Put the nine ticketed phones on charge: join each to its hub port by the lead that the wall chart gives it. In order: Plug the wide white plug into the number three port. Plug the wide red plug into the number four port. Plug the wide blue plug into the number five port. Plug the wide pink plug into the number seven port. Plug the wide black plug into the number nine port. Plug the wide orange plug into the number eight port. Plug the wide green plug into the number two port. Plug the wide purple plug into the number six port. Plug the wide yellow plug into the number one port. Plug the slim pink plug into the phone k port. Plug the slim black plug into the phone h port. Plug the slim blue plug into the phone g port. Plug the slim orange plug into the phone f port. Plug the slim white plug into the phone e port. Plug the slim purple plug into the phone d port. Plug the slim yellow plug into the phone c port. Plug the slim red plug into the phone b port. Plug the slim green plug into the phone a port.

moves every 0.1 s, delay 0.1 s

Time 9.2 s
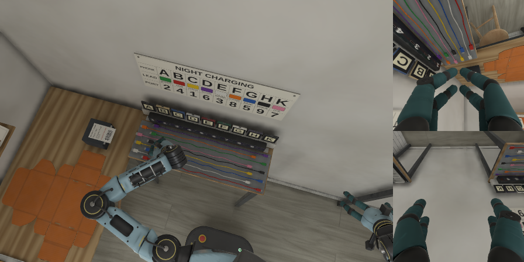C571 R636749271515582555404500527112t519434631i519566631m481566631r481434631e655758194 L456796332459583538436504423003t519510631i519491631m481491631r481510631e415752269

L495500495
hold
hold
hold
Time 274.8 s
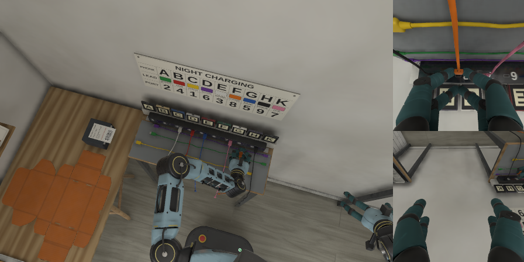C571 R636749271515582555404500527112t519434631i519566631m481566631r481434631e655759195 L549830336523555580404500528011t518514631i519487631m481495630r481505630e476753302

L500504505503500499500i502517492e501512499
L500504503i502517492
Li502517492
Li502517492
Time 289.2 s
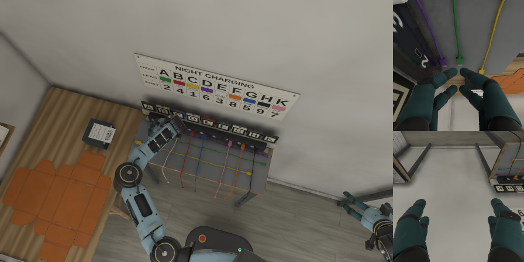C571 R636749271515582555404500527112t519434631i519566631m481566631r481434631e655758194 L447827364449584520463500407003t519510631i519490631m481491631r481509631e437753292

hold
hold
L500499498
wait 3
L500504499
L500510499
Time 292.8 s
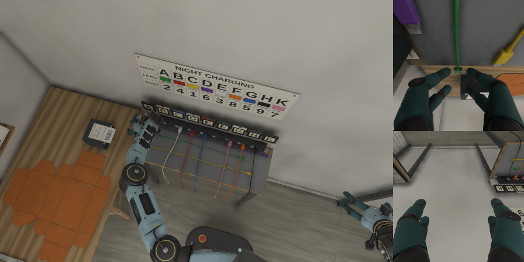C571 R636749271516582555404500527112t519434631i519566631m481566631r481434631e655759195 L420837371445582516473500404027t519521631i519479631m481479631r481522631e441760293

hold
L499501499501500502500
L498502500501500505500
L497505500502499509500
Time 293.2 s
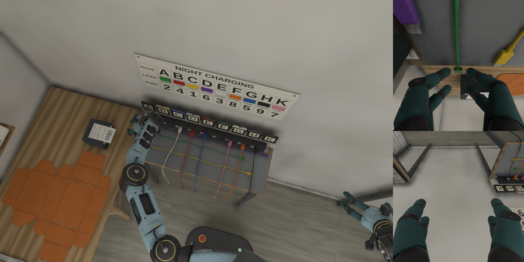C571 R636749271516582555404500527112t519434631i519566631m481566631r481434631e655759195 L420837371445582516473500404027t519521631i519479631m481479631r481522631e441760293

L496506501503499511500
L496505501503499510500
L498504501502500507500
L498502499
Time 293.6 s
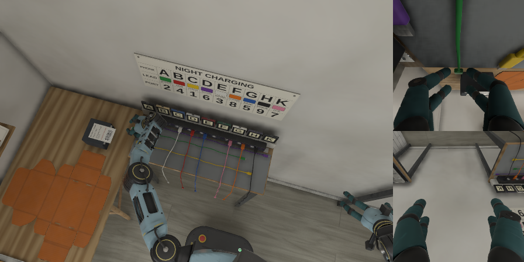C571 R636749271516582555404500527112t519434631i519566631m481566631r481434631e655759195 L419839372436575518474500404027t519521631i519479631m481479631r481522631e444763294

L499501499501500502500
hold
hold
hold
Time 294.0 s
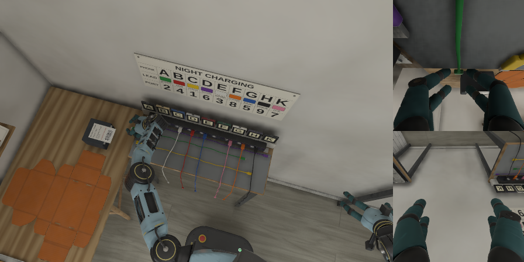C571 R636749271515582555404500527112t519434631i519566631m481566631r481434631e655759195 L418840372434573518474500404027t519521631i519479631m481479631r481522631e445764294

Lt500494500i500506500m500505500r500495500
hold
Lt500494500i500506500m500505500
Lt500494500i500506500m500505500r500495500
Lt500494500i500506500m500505500r500495500
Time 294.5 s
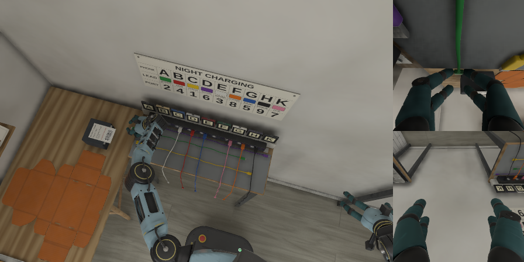C571 R636749271516582555404500527112t519434631i519566631m481566631r481434631e655759195 L418840372434573518474500404015t519516631i519484631m481483631r481517631e446764294

Lt500499500i500501500m500505500
Lt500500499i500501499m500505500r500495500
Lm500505500r500495500
Lm500505500
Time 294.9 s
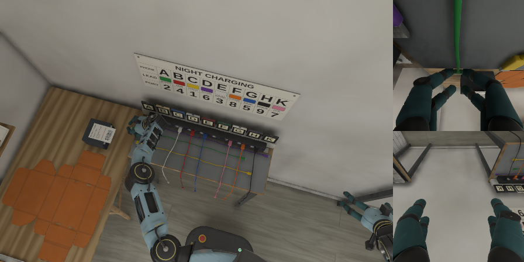C571 R636749271515582555404500527112t519434631i519566631m481566631r481434631e655759195 L418840372434573518474500404014t519515632i519484632m481489631r481512631e446764294

Lm500505500r500495500
Lm500505500r500495500
hold
Lt500495498i500509497m500507497r500494497
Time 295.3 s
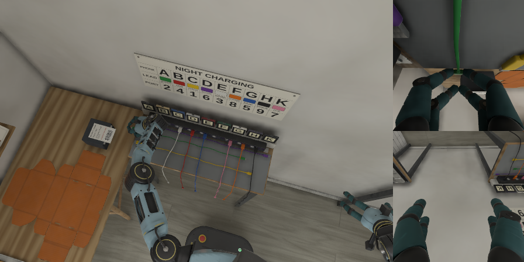C571 R636749271516582555404500527112t519434631i519566631m481566631r481434631e655759195 L418840372434573518474500404014t519515631i519485631m481493632r481507631e446764294

Lt500485494i500523490m500520488r500481489
Lt500477488i500534480m500531477r500470478
Lt500476487i500535477m500533475r500468476
Li500535477
hold
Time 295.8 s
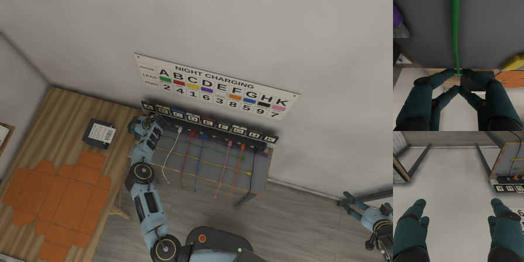C571 R636749271515582555404500527112t519434631i519566631m481566631r481434631e655759195 L418840372434573518474500404010t519512630i519487631m481496630r481505630e446764294

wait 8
L500495498
L499490499
L498481499500501500500
L496473499500503500500
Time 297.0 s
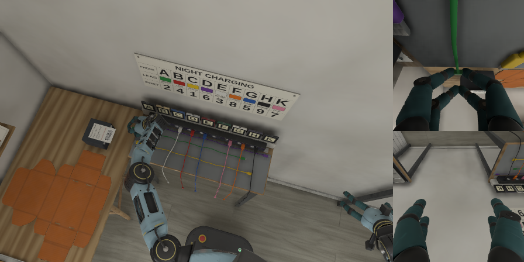C571 R636749271515582555404500527112t519434631i519566631m481566631r481434631e655759195 L418839372434573518474500404009t519512630i519487631m481496630r481505630e445763294

L495462499500507501500
L494453498501510501500e469471486
L493445497501515501500e463468480
L493441497501519501500
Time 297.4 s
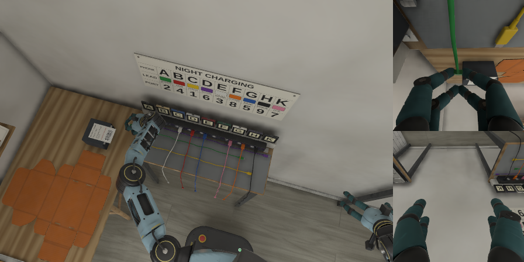C571 R636749271515582555404500527112t519434631i519566631m481566631r481434631e655759195 L417828372435572523468500405009t519512630i519487631m481496630r481505630e437756291

L493439496501522502500
L493439496501524502500
L494438496501524502500
L494438496501525502500
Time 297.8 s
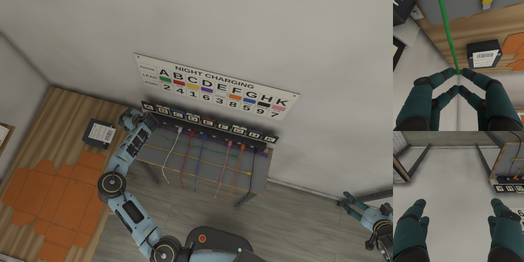C571 R636749271515582555404500527112t519434631i519566631m481566631r481434631e655759195 L415809372440571537447501415009t519512630i519487631m481496630r481505630e424748281

L495437497502525502500
L496436497502525502500
L498435498503525502500t500478489i500536476
L500434499503525502500
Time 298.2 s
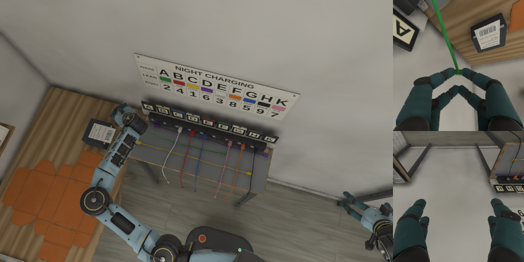C571 R636749271515582555404500527112t519434631i519566631m481566631r481434631e655759195 L414792371450570551429501430009t519512630i519487631m481496630r481505630e415746270

L502433500504525502500
L503431500504525502500
L505430501504525501500
L505430501504525501500
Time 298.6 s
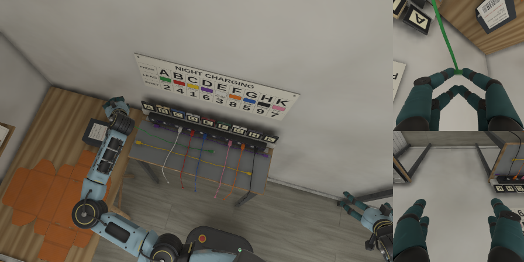C571 R636749271515582555404500527112t519434631i519566631m481566631r481434631e655759195 L414769372467567567411501455009t519512630i519487631m481496630r481505630e411746263

L507430501505525501500
L509430500505525501500
L511430500505525501500
L513430499505525501500e509478512
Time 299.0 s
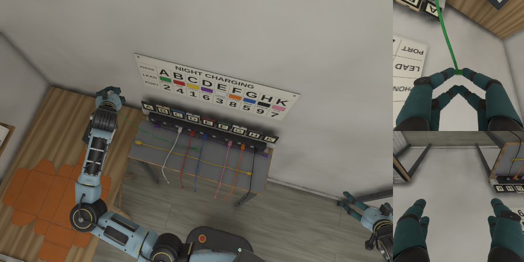C571 R636749271516582555404500527112t519434631i519566631m481566631r481434631e655759195 L417747373486564576402502481009t519512630i519487631m481496630r481505630e411744262

L515431499504524501500e512473513
L517430497504524501500
L519432493503521501500
L521435487502518501500
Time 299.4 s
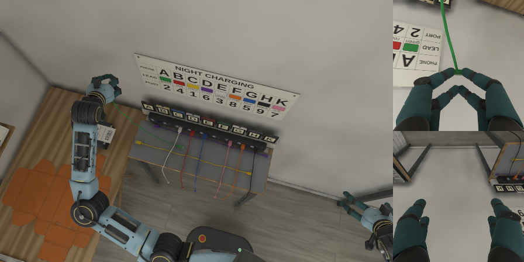C571 R636749271516582555404500527112t519434631i519566631m481566631r481434631e655759195 L422725373507561579400501508009t519512630i519487631m481496630r481505630e415736267

L522442479500514501500
L523450470497510501500
L524462460494506502500
L524472452492503503500
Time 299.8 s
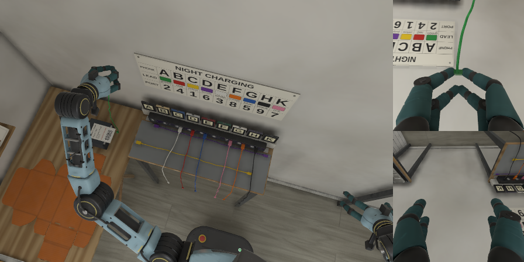C571 R636749271516582555404500527112t519434631i519566631m481566631r481434631e655759195 L428708369520560578403500524009t519512630i519487631m481496630r481505630e420726271

L523483445490501503500
L522492440489500503500
L521498438488500503500e492499486
L520502438487500503500
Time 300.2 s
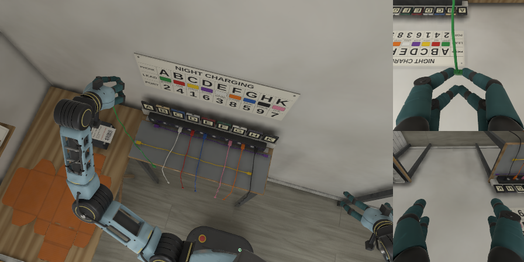C571 R636749271516582555404500527112t519434631i519566631m481566631r481434631e655759195 L436699352521568571404500528009t519512630i519487631m481496630r481505630e420724268

L518510443487500503500
L517519451488500503500
L516532462489500503500
L515544473490500503500
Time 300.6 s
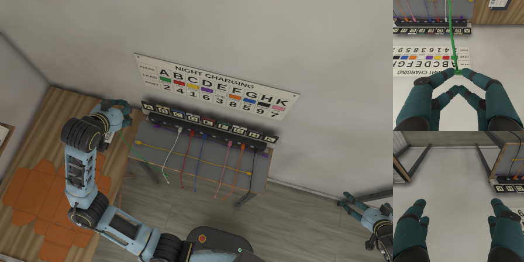C571 R636749271515582555404500527112t519434631i519566631m481566631r481434631e655759195 L442701333518576562404500528009t519512630i519487631m481496630r481505630e417725264

L514556483491500502500
L512565491491500502500
L510571497492500501500
L508573501493500501500
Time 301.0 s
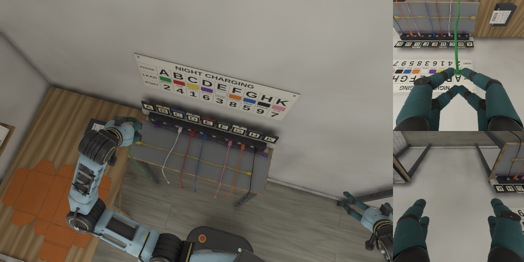C571 R636749271515582555404500527112t519434631i519566631m481566631r481434631e655759195 L447717327515582555404499528009t519512630i519487631m481496630r481505630e412734261

L506574503
L505574505496500500500
L504573507
L504573508499500500500e494530478
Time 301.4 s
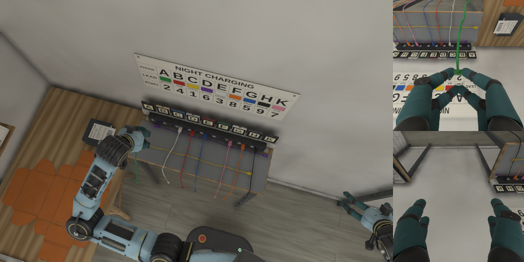C571 R636749271515582555404500527112t519434631i519566631m481566631r481434631e655759195 L449740328514585550404500528009t519512630i519487631m481496630r481505630e408745256

L504573509e496528479
L504572510501500499500
L504572511
L504573511502500499500i500536475
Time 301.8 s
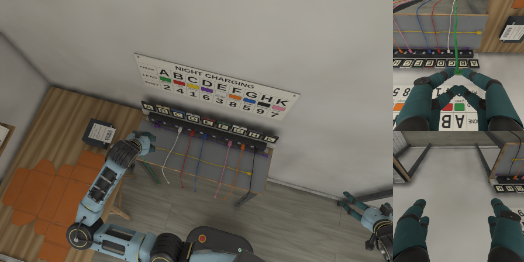C571 R636749271515582555404500527112t519434631i519566631m481566631r481434631e655759195 L450763332514586550404500527009t519512630i519487631m481496630r481505630e407754249

L504573511
L504572511502500499500e499509489
L504570513503500499500e500507495
L504568515505500499500e500502500
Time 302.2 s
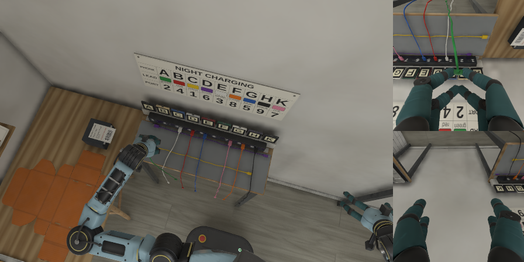C571 R636749271516582555404500527112t519434631i519566631m481566631r481434631e655759195 L452786336515585551404500527009t519512630i519487631m481496630r481505630e406758244

L505563519508500498500e500494505
L507559523511500497500e501487514
L508553529515500496500e503486521
L509548533518500495500e505486530
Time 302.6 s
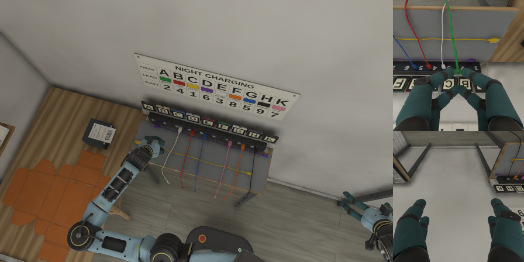C571 R636749271516582555404500527112t519434631i519566631m481566631r481434631e655759195 L453807343516581556404500527009t519512630i519487631m481496630r481505630e406757246

L510544535520500494500
L512541535521501494500
L513537530519502494500
L513532524515503495500e517505536
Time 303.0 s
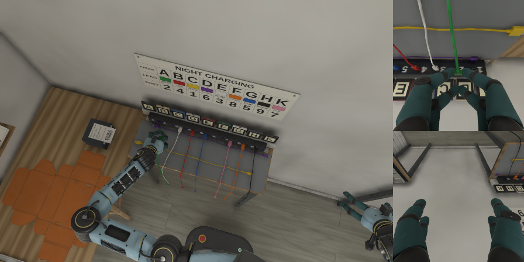C571 R636749271516582555404500527112t519434631i519566631m481566631r481434631e655759195 L455821355518567572403499525009t519512630i519487631m481496630r481505630e409753256

L511525516511503496500e514509526
L509518511508502497500
hold
hold
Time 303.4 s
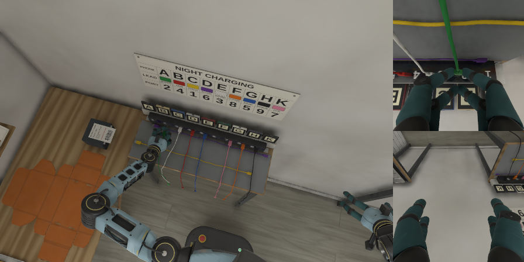C571 R636749271515582555404500527112t519434631i519566631m481566631r481434631e655759195 L459830362522555580404499527009t519512630i519487631m481496630r481505630e413754266

hold
L501500500
hold
hold
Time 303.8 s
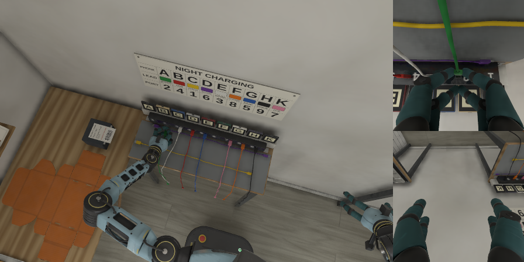C571 R636749271516582555404500527112t519434631i519566631m481566631r481434631e655759195 L459831363523553582404500528009t519512630i519487631m481496630r481505630e414755267

hold
hold
hold
hold
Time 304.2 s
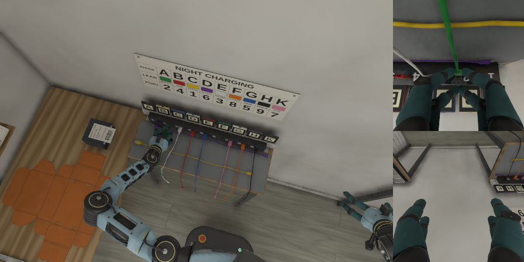C571 R636749271516582555404500527112t519434631i519566631m481566631r481434631e655759195 L460831363523553581404500528009t519512630i519487631m481496630r481505630e414755267

Lt500479490
L500499500
L500498502
L501497505500500499500
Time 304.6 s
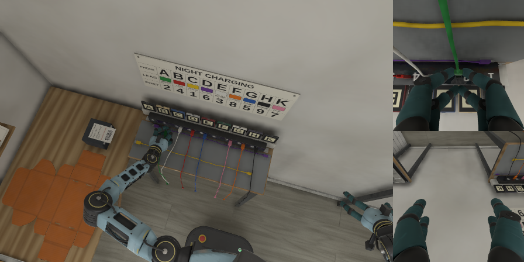C571 R636749271516582555404500527112t519434631i519566631m481566631r481434631e655759195 L460831363523553581404500528009t519513630i519487631m481496630r481505630e414755267

L502495509499499499500
L503495512
L503496511
L503497510
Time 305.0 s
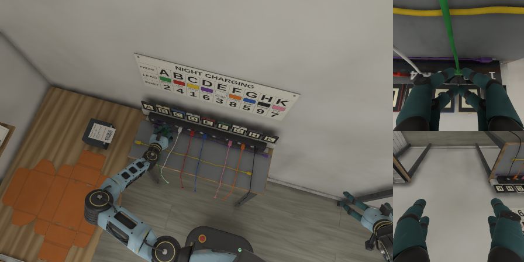C571 R636749271516582555404500527112t519434631i519566631m481566631r481434631e655759195 L460830366523554581404501527009t519513630i519487631m481496630r481505630e415755269

L502498508
L502498507
L503499506
L502499506
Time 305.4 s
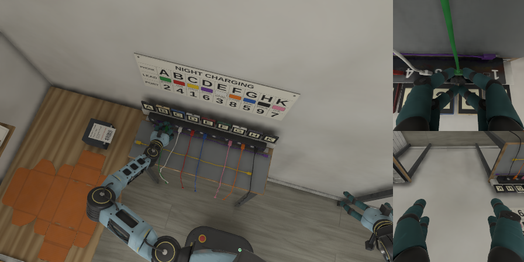C571 R636749271516582555404500527112t519434631i519566631m481566631r481434631e655759195 L461830369523554581404501527009t519513630i519487631m481496630r481505630e416755271

L502499507
L502499508
L502499509
L502499510
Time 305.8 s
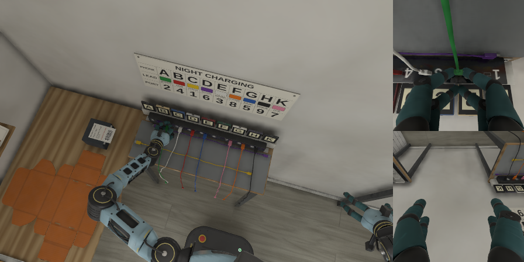C571 R636749270515582555404500527112t519434631i519566631m481566631r481434631e655759195 L461830370523554581404501527009t519513630i519487630m481496630r481505630e417755272

L502499510
L502499510t499477488i500535478
L502500507
L502498506
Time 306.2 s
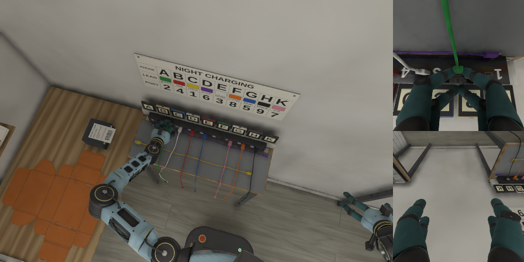C571 R636749271516582555404500527112t519434631i519566631m481566631r481434631e655759195 L462830372523554581404501527009t519513630i519487630m481496630r481505630e418755274

hold
L503499507
hold
hold
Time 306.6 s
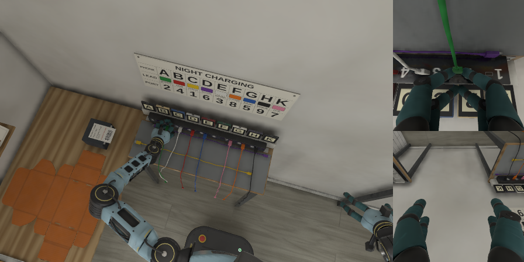C571 R636749270516582555404500527112t519434631i519566631m481566631r481434631e655759195 L462830372523554581404501527009t519512630i519487631m481496630r481505630e418755274

hold
L502499505
L501499503
L501499501
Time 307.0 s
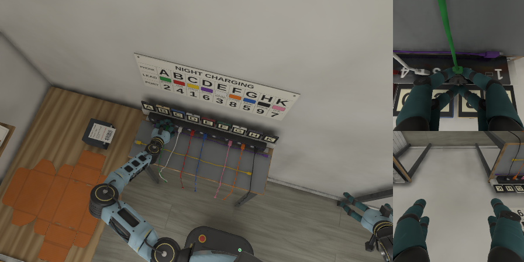C571 R636749270516582555404500527112t519434631i519566631m481566631r481434631e655759195 L462830372523555581404501527009t519512630i519487631m481496630r481505630e418755274

L500499499
L500499498501500499500
L500498497
L500498497
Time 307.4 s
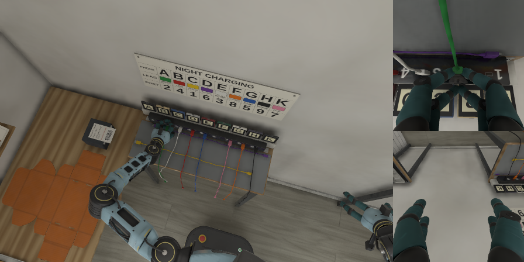C571 R636749271516582555404500527112t519434631i519566631m481566631r481434631e655759195 L462830371523554581404501527009t519512630i519487631m481496630r481505630e418755273

hold
hold
hold
hold
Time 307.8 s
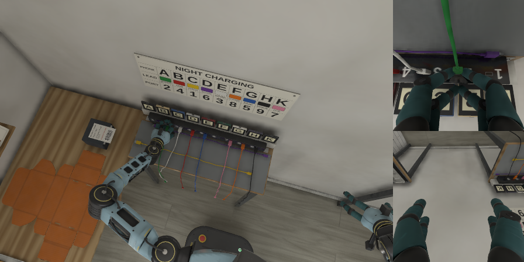C571 R636749271516582555404500527112t519434631i519566631m481566631r481434631e655759195 L462829371523554581404501527009t518512630i519487631m481496630r481505630e417755273

Li499536477
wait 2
L500500499499501501500
L500500500498503501500
L501500500496504501500
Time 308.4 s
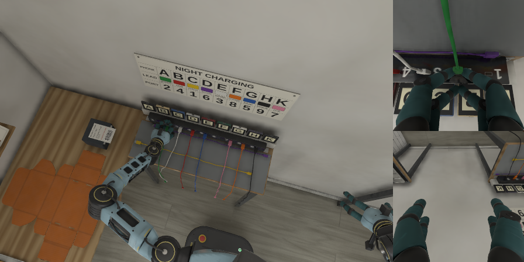C571 R636749271515582555404500527112t519434631i519566631m481566631r481434631e655759195 L462829371523554581404501527009t518512630i519487631m481496630r481505630e417755273

L501499501496505501500
L501498500496504501500i499536476
L500498500497503501500
L500499501498502501500i499536476
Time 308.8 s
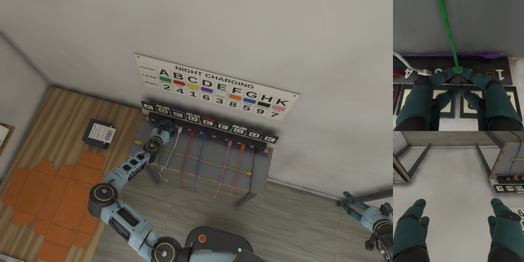C571 R636749271516582555404500527112t519434631i519566631m481566631r481434631e655759195 L462830371526557578405501531009t518512630i519487631m481496630r481505630e418753274

L501499502i499536476
L501499503i499536476
L502500504i499536476
L502499505i498536476
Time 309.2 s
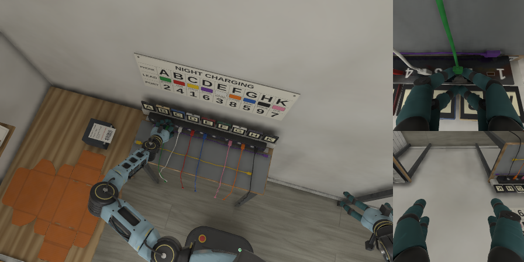C571 R636749271516582555404500527112t519434631i519566631m481566631r481434631e655759195 L462829372527559576406501533009t518512630i519487631m481496630r481505630e418752275

L502499505i498536476
L502499505i498536476
L502499505i498536476
Li498536476
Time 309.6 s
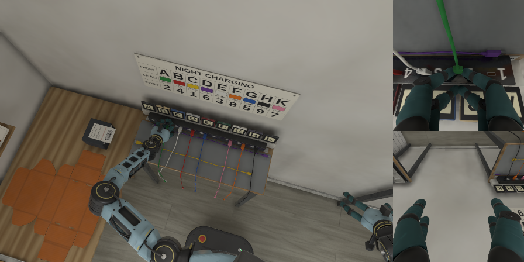C571 R636749270515582555404500527112t519434631i519566631m481566631r481434631e655759195 L462830372527559576406501533009t519512630i519487631m481496630r481505630e419752276

Lt500478488i498536476
Li498536476
L501499504i498536477
Li498536477
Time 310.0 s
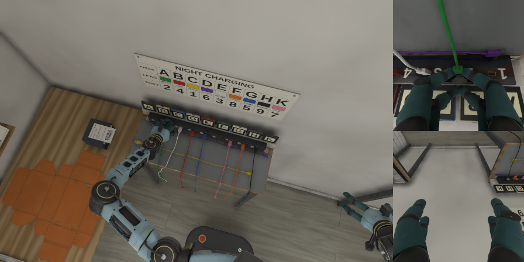C571 R636749270516582555404500527112t519434631i519566631m481566631r481434631e655759195 L462830373527559576406501533009t519512630i519487631m481496630r481505630e420752276

Lt500478489i498536477
Li498536476
Li498536476
L502499504i498536476
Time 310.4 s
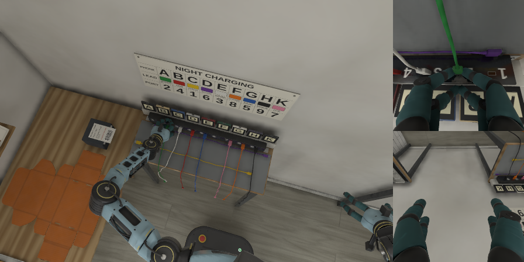C571 R636749270516582555404500527112t519434631i519566631m481566631r481434631e655759195 L462829373527560576406501533009t519512630i519487631m481496630r481505630e420752276

L502498505i498536476
Li498536476
Li498536476
L502499506i498536476
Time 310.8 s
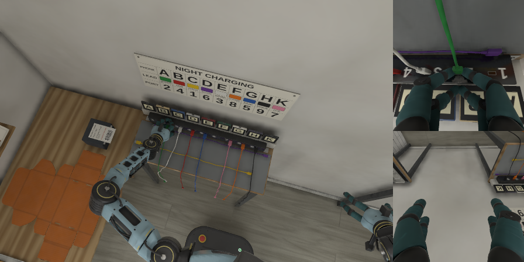C571 R636749270516582555404500527112t519434631i519566631m481566631r481434631e655759195 L462829373527560576406501533009t519512630i519487631m481496630r481505630e420752276

Li498536476
L502499507i498536476
L502499507i498536476
Li498536476
L502499508i498536476
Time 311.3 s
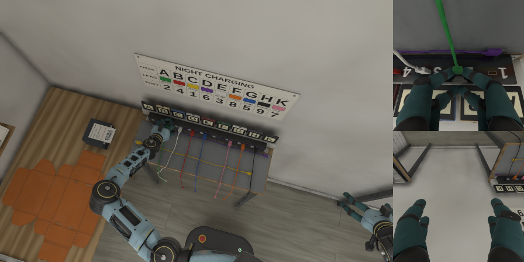C571 R636749270516582555404500527112t519434631i519566631m481566631r481434631e655759195 L462829373527560575406501533009t519512630i519487631m481496630r481505630e420751277

Li498536476
Li498536476
Lt499478488i500535477
hold
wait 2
